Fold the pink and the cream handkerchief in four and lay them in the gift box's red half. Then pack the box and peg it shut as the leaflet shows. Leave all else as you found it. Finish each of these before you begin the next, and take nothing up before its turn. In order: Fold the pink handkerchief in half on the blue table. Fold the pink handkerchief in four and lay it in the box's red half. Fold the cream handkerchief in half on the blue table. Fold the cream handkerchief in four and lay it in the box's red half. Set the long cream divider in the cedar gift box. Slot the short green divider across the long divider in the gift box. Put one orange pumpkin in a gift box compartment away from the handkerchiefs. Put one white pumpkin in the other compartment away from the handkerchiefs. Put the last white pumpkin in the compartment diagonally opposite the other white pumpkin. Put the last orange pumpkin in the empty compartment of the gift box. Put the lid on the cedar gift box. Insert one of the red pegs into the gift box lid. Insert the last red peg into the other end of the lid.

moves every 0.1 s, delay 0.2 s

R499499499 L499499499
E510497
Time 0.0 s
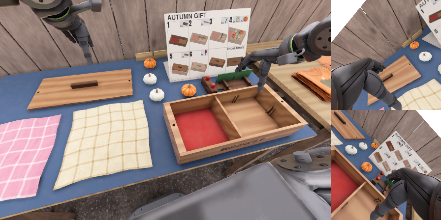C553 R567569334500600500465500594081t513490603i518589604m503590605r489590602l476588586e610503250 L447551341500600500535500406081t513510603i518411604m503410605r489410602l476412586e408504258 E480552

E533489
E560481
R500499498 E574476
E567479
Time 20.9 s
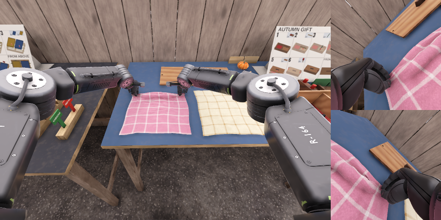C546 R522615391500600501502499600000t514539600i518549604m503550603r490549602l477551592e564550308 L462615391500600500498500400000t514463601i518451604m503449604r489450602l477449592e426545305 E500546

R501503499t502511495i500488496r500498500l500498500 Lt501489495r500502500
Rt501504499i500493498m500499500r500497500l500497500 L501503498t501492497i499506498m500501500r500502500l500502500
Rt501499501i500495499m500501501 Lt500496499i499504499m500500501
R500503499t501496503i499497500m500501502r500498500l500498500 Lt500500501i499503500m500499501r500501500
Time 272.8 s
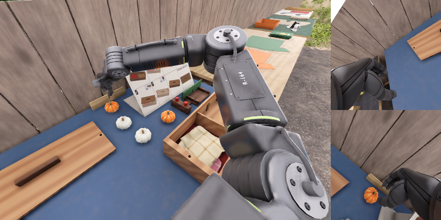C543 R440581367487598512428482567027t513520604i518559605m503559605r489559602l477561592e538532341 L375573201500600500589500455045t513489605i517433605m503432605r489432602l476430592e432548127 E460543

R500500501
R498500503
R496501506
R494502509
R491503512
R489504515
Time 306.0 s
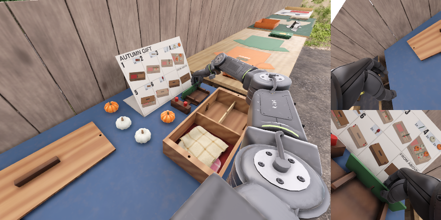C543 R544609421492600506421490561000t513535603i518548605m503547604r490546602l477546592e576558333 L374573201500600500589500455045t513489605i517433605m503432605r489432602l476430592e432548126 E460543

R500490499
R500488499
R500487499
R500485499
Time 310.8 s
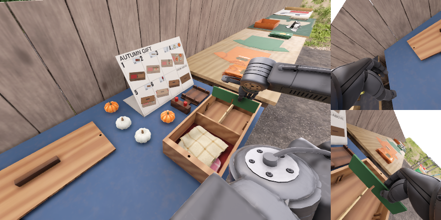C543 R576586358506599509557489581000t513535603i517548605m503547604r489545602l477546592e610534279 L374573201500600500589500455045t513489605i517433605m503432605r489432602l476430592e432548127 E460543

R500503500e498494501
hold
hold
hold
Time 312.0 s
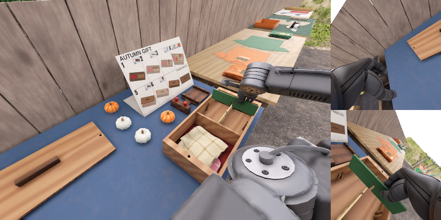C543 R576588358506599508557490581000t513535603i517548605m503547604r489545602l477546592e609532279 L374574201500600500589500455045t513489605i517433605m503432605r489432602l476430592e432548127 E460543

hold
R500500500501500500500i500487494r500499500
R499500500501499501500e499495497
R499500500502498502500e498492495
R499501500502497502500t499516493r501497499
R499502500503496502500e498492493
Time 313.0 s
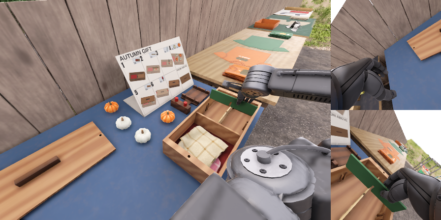C543 R575589358503599512554488584000t513535603i518547604m503547604r490545603l477546592e609529277 L374574201500600500589500455045t513489605i517433605m503432605r489432602l476430592e432548127 E460543

R500507500
R500507500
R500507500
R500507500
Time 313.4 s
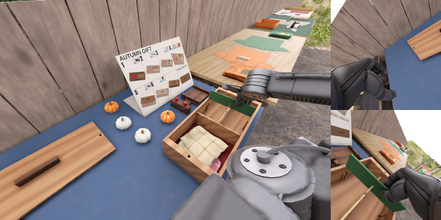C543 R575591358503599513553487584000t513535603i518547604m503547604r490545603l477546592e609529277 L374573201500600500589500455045t513489605i517433605m503432605r489432602l476430592e432548127 E460543

R500507500
R500506500
R500506500
R500507500
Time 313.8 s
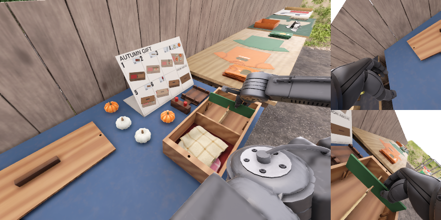C543 R575594358503599513553487584000t513535603i518547604m503547604r490545603l477546592e609530278 L374573201500600500589500455045t513489605i517433605m503432605r489432602l476430592e432548127 E460543

R500507500
hold
hold
hold
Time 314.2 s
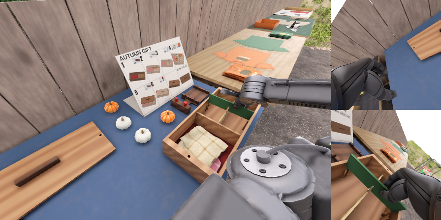C543 R575596359503599513553487584000t513535603i518547604m503547604r490546603l477546592e609530279 L374573201500600500589500455045t513489605i517433605m503432605r489432602l476430592e432548127 E460543

hold
Rt500517492m501497499
R499500500499501500500
R499500500498502500500
R499501500498503500500
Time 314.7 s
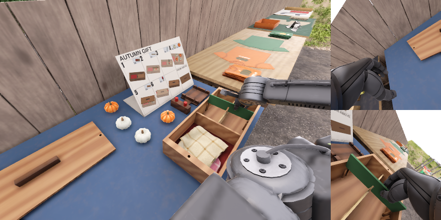C543 R575596358503599513553488584000t513535603i518547604m504547605r490546603l477546592e609530279 L374573201500600500589500455045t513489605i517433605m503432605r489432602l476430592e432548127 E460543

R500501500498503500500
R500501501498503500500
R500500501498503500500
R500500500498503500500
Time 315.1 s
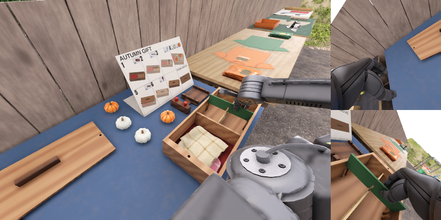C543 R575597358503599510556490582000t513535603i518547605m504547605r490546603l477546592e609531281 L374573201500600500589500455045t513489605i517433605m503432605r489432602l476430592e432548127 E460543

R499501500498502500500e497493505
R499501500498502500500e496490505
Re496491504
hold
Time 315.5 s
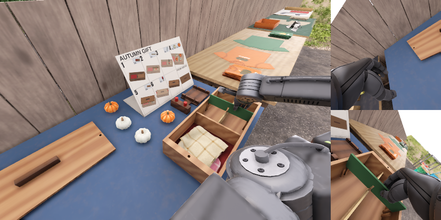C543 R575597358503600508558492581000t513535603i518547605m504547605r490546603l477546592e608529283 L374573201500600500589500455045t513489605i517433605m503432605r489432602l476430592e432548127 E460543

R500499500t501516493m500497499r500496498
hold
hold
hold
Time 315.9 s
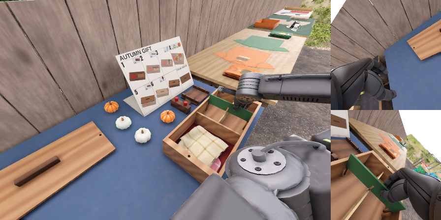C543 R575597358503600507559492581000t513535603i518547605m504547605r489545602l477546592e607528283 L374573201500600500589500455045t513489605i517433605m503432605r489432602l476430592e432548127 E460543

R501500500
hold
R502500500
hold
R501501500
R500502500
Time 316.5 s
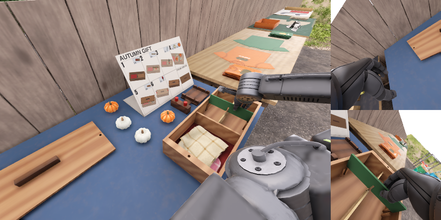C543 R576597358503600507559492581000t513535603i518547605m504547605r489545602l477546592e607527283 L374573201500600500589500455045t513489605i517433605m503432605r489432602l476430592e432548127 E460543

R500503500
R500503500
R500503500
R500503500
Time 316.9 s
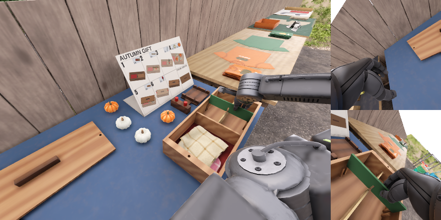C543 R576598359503600507559492581000t513535603i518547605m504547605r489545602l477546592e607528283 L374573201500600500589500455045t513489605i517433605m503432605r489432602l476430592e432548127 E460543

R500503500
R500504500
R500504500
R500504500
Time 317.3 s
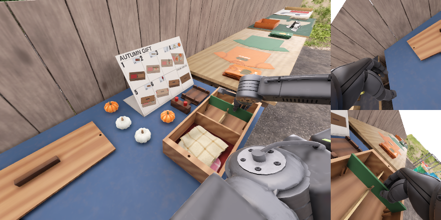C543 R576599359503600507559492581000t513535603i518547605m504547605r489545602l477546592e607528284 L374573201500600500589500455045t513489605i517433605m503432605r489432602l476430592e432548127 E460543

R500504500
R500504500
R500505500
R500507500
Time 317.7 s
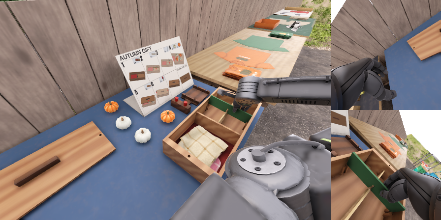C543 R576600359503600507559492581000t513535603i518547604m504547605r489545602l477546592e607528284 L374573201500600500589500455045t513489605i517433605m503432605r489432602l476430592e432548127 E460543

R500500500
hold
hold
hold
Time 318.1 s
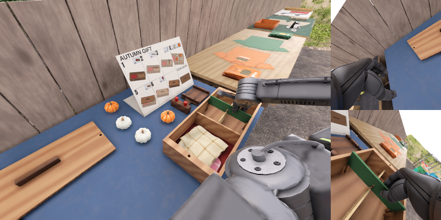C543 R576600359503600507559492581000t513535603i518547604m504547605r489545602l477546592e607528285 L374573201500600500589500455045t513489605i517433605m503432605r489432602l476430592e432548127 E460543

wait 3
R500499500
hold
R500498500
R500498499500499500500
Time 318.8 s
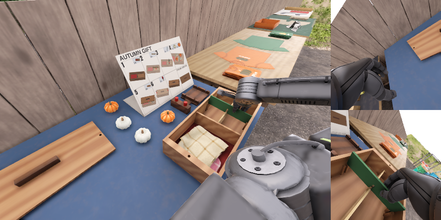C543 R576600359503600507559492581000t513535603i518547604m504547605r489545602l477546592e607528284 L374573201500600500589500455045t513489605i517433605m503432605r489432602l476430592e432548127 E460543

hold
R499500499500498500500
hold
hold
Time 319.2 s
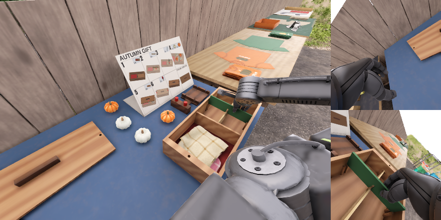C543 R576600358503600507558492581000t513535603i518547604m504547605r489545602l477546592e607528284 L374573201500600500589500455045t513489605i517433605m503432605r489432602l476430592e432548127 E460543

hold
hold
R500499500500499500500
hold
R499499499500499500500
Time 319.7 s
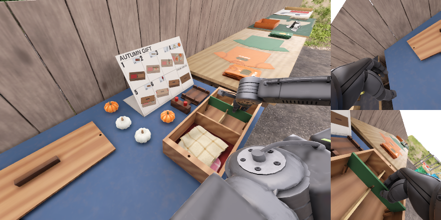C543 R575600358503600507557492582000t513535603i518547604m504547605r489545602l477546592e607528284 L374573201500600500589500455045t513489605i517433605m503432605r489432602l476430592e432548127 E460543

Ri499489495m500496497
R500500499
hold
R500501500499500499500
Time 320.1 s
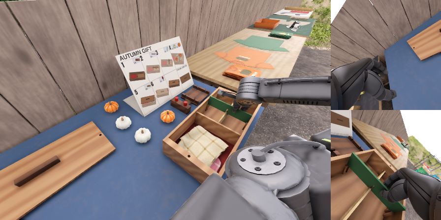C543 R575600358503600507556492582000t513535603i518547604m504547604r489545602l477546592e607528283 L374573201500600500589500455045t513489605i517433605m503432605r489432602l476430592e432548127 E460543

hold
R500501500499500498500m500497499r501497499
R500501500
R499501500499500498500
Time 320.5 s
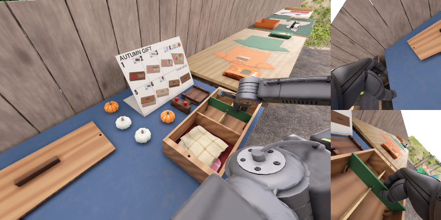C543 R575600358504600506556492582000t513535603i518548604m504547604r489545602l477546592e607528284 L374573201500600500589500455045t513489605i517433605m503432605r489432602l476430592e432548127 E460543

R499501500498500499500
R499501501498500499500
hold
R500500500499500499500
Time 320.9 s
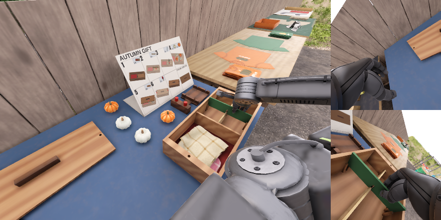C543 R575600358506600504556493583000t513535603i518548604m504547604r490545602l477546592e607528285 L374573201500600500589500455045t513489605i517433605m503432605r489432602l476430592e432548127 E460543

R500500500
hold
hold
hold
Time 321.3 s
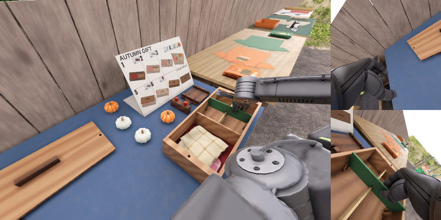C543 R575601358507600503556493583000t513535603i518548604m504547604r490545602l477546592e607528286 L374573201500600500589500455045t513489605i517433605m503432605r489432602l476430592e432548127 E460543

R500501500
R500502500
R500504500
R500505500
R499505500
R499505500
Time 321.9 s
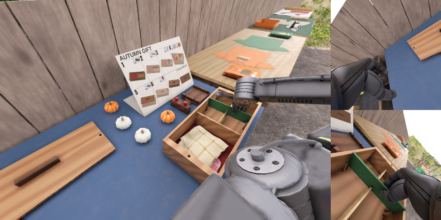C543 R575601358507600504556493583000t513535603i518548604m504547604r490545602l477546592e607528287 L374573201500600500589500455045t513489605i517433605m503432605r489432602l476430592e432548127 E460543

R500506500
R500506499
R500507499
R500507499
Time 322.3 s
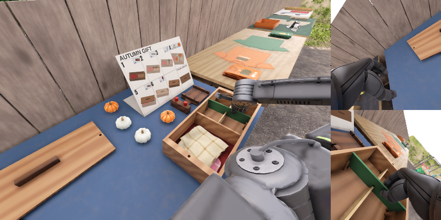C543 R575604358507600504556493583000t513535603i518548604m504547604r490545602l477546592e606529288 L374573201500600500589500455045t513489605i517433605m503432605r489432602l476430592e432548127 E460543

R500507500
R500506500
R500506500
R500506500
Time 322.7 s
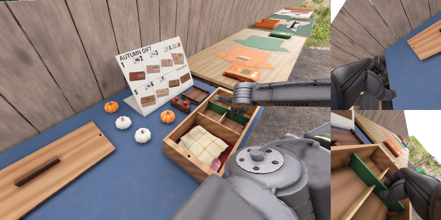C543 R575606358507600504556493583000t513535603i518548604m504547604r490545602l477546592e606530289 L374573201500600500589500455045t513489605i517433605m503432605r489432602l476430592e432548127 E460543

R500505500
R499505500
R499504500
R500504500
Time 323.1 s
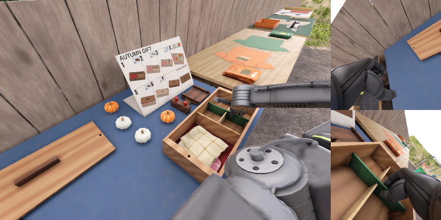C543 R575608358507600503556493583000t513535603i518548604m504547604r490545602l477546592e606530290 L374573201500600500589500455045t513489605i517433605m503432605r489432602l476430592e432548127 E460543

R500503499
R500503499
hold
R500502500
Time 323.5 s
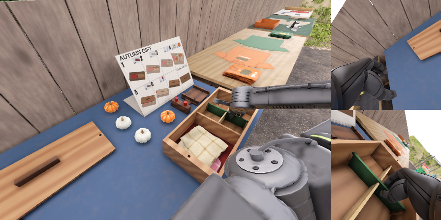C543 R575609358507600503556493583000t513535603i518548604m504547604r490545602l477546592e606531290 L374573201500600500589500455045t513489605i517433605m503432605r489432602l476430592e432548127 E460543

R500503500
R500504500
R500500500
hold
hold
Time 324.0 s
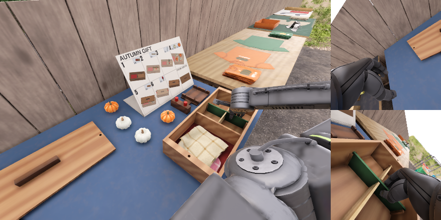C543 R575610358507600504556493583000t513535603i518548604m504547604r490545602l477546592e606531291 L374573201500600500589500455045t513489605i517433605m503432605r489432602l476430592e432548127 E460543

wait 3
Rt500512495i499492497m500498499
Rt500504499i500498499m500499500r500499500
Rt500499500i500501500m500501500r500501500l500501500
Rt500499500i500501500m500501500r500502500l500502500
Rt500499500i500501500m500501500
Rm500501500
Rt500498500i500502500m500503500r500503500l500503500
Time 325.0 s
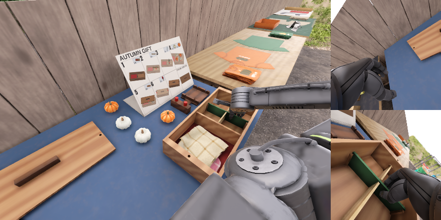C543 R575610358507600503556493583004t513533604i518550605m504548605r490547602l477548592e606531290 L374573201500600500589500455045t513489605i517433605m503432605r489432602l476430592e432548127 E460543

Rt500496500i500503500m500503500l500503500
Rt500497500
Rt500496500m500502500r500505500l500506500
Rt500494500i500502500m500504500r500506500l500506500
Rt499493501i500503501m500505501r500507500l500506500
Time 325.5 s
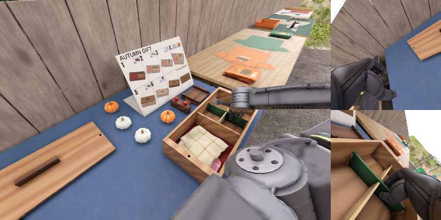C543 R575610358507600503556493583010t513530604i518553605m504551605r490550602l477551592e606531290 L374573201500600500589500455045t513489605i517433605m503432605r489432602l476430592e432548127 E460543

Ri500503501l500504500
hold
Rt500497500i500503500m500503500r500503500l500503500
R500497500t500496500i500504500m500503500r500503500l500504500
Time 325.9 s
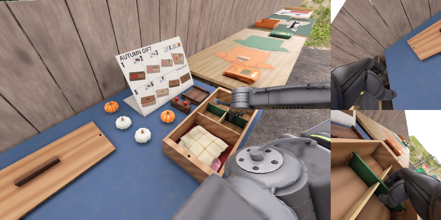C543 R575610358507600503556493583021t512523605i518556605m504556606r490557602l477558592e606531290 L374573201500600500589500455045t513489605i517433605m503432605r489432602l476430592e432548127 E460543

R500496500t500497500
R500495500
R500494499
R499491499
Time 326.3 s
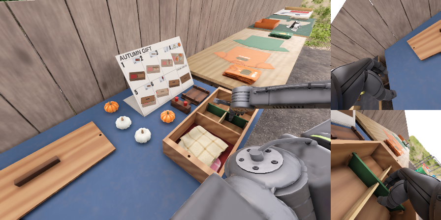C543 R575609358507600504556493583027t512519605i518560606m504559606r490560602l477562592e606530290 L374573201500600500589500455045t513489605i517433605m503432605r489432602l476430592e432548127 E460543

R499487499
R499483500
R499479500
R498475501
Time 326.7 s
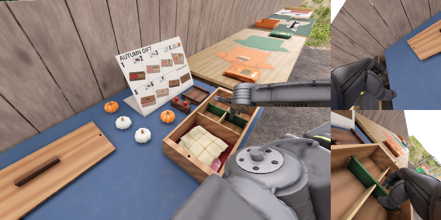C543 R575605358507600503556493583027t512519605i518560606m504559606r490560602l477562592e606529288 L374573201500600500589500455045t513489605i517433605m503432605r489432602l476430592e432548127 E460543

R498474501e498488492
R498482500
R499491500
hold
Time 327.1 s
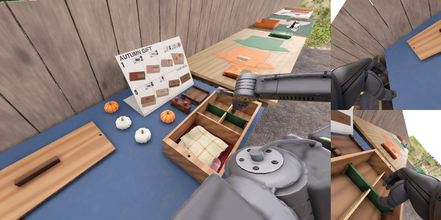C543 R575596358507600504556493583027t512519605i518560606m504559606r490560602l477562592e606526285 L374573201500600500589500455045t513489605i517433605m503432605r489432602l476430592e432548127 E460543

hold
hold
R498488501e496491498
R493477503500499500500e493484498
R485474506500496500500e493485502
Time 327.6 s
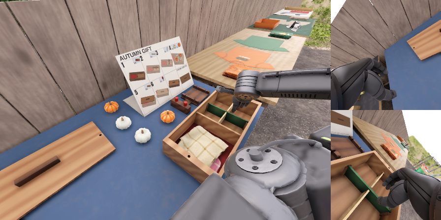C543 R574595359507600504556493583027t512519605i518560606m504559606r490560602l477562592e606525285 L374573201500600500589500455045t513489605i517433605m503432605r489432602l476430592e432548127 E460543

R476478508501492500500e492487507
R469485511501488501500e491489513
R466491511500485501500
R465495512500484501500
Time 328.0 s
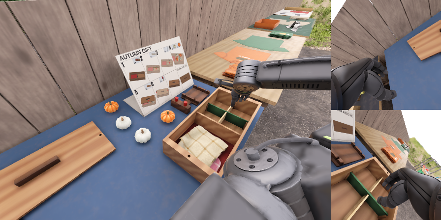C543 R569588361507600504551493586027t512519605i518560606m504559606r490560602l477562592e603519287 L374573201500600500589500455045t513489605i517433605m503432605r489432602l476430592e432548127 E460543

R464498512500484501500
R464499511501484501500
R464500510501484501500
R463500509501484501500
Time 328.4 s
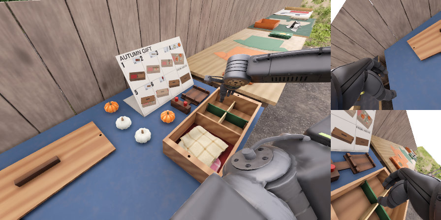C543 R556586365505600505534493594027t512519605i518560606m504559606r490560602l477562592e601522294 L374573201500600500589500455045t513489605i517433605m503432605r489432602l476430592e432548127 E460543

R463500507501484501500
R463500505501483501500
R463499502500483501500
R462500500500484501500
